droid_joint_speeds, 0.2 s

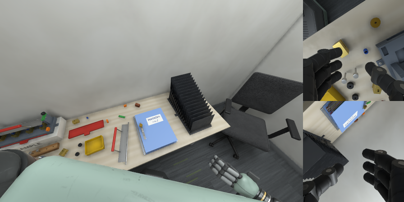R joints -15 97 -80 129 53 27 -8, 271 -276 240, 68 69 -26, -41 65 64, 32, tips 0 -26 145, 23 23 147, 0 24 147, -23 24 146. L joints 80 134 -122 118 -53 -11 -26, 51 570 124, -1 -1 -100, 7 100 -1, 38, tips 0 29 145, 23 -27 146, 0 -27 147, -23 -27 147. Torso joints 853. Base. Head 10 50. Camera 126 13 795, 63 11 -77, 17 -98 0

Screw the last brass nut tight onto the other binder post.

[0.00, -0.04, 0.01, -0.03, -0.01, 0.00, 0.00, 0.75, 0.000, 0.000, 0.000, 0.000, 0.000, 0.000, 0.000, 0.000, 0.000, 0.000, 0.000, 0.000, 0.23, 0.19, -0.18, -0.59, 0.05, 0.22, 0.46, 0.69, 0.000, 0.000, 0.000, 0.000, 0.000, 0.000, 0.000, 0.000, 0.000, 0.000, 0.000, 0.000, 0.013, 0.000, 0.000, 0.00, 0.00, 0.00]
